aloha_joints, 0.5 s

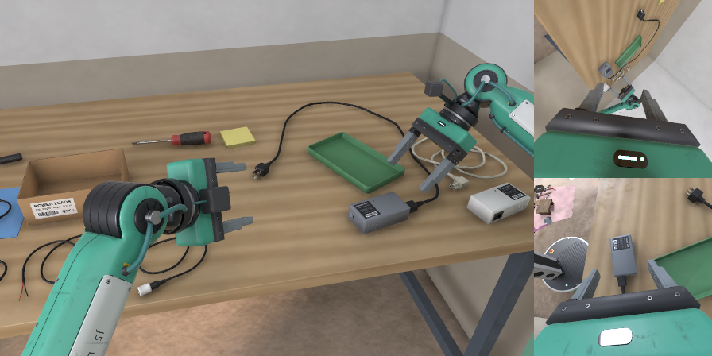R joints -16 57 36 104 -79 95 -62, 431 -527 901, 27 60 -75, 91 -42 0, 90. L joints 54 11 -52 101 -104 59 -81, 547 -174 997, 4 -90 -44, 49 -36 80, 70. Torso joints 572. Camera 169 187 1417, 53 -60 -60, -75 -66 -1
[0.948, 0.190, -0.913, 1.758, -1.820, 1.034, -1.422, 0.64, -0.281, 1.003, 0.633, 1.815, -1.383, 1.659, -1.087, 0.82, 0.572]

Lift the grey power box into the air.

[0.957, 0.141, -0.950, 1.706, -1.797, 1.009, -1.587, 0.64, -0.283, 0.967, 0.564, 1.821, -1.430, 1.600, -1.112, 0.82, 0.572]
